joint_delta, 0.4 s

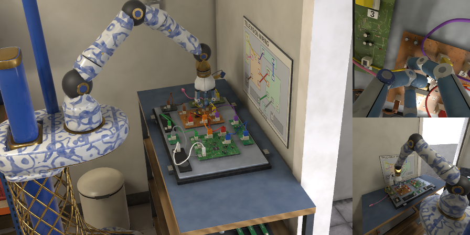R joints -21 45 -15 91 23 42 99, 580 120 65, 6 10 -99, -25 -96 -11, 10, tips 0 17 125, 8 -2 145, -13 5 149. Torso joints 591. Base. Camera 104 -1693 1053, 16 86 -49, 97 -22 -6

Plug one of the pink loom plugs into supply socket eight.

R505519502480504517507490t500500500i491504498m515495493 B500500500
